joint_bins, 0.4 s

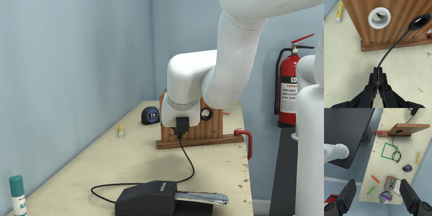R joints 35 -48 -17 122 -1 96 -95, 302 -270 374, 7 23 -97, 88 44 17, 89. L joints 77 -31 -60 161 35 11 -87, 420 147 87, 26 -62 -74, -93 -37 -1, 3. Camera 121 1081 373, 34 -91 -22, -94 -34 -4

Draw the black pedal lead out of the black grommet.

128 128 128 128 128 128 128 255 104 135 98 100 99 182 103 0
